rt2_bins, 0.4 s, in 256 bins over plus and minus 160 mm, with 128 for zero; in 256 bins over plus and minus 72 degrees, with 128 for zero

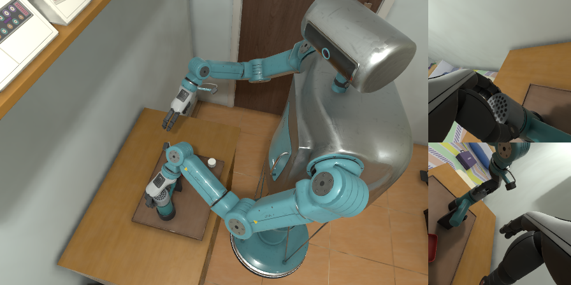R 508 -143 267, 30 6 -95, 38 91 18, 96, tips 15 -12 123, 21 106 124, 4 106 125. L 519 147 177, 0 0 -100, -65 -76 0, 49, tips 16 -13 124, 22 -77 125, 3 -77 125. Base. Camera 274 527 1107, 7 -57 -82, -99 -12 0

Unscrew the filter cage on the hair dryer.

0 128 128 128 128 128 128 0 128 128 128 128 128 128 128 128 128 128 128 129 128 128 128 134 125 163 139 129 104 135 127 115 132 128 128 128
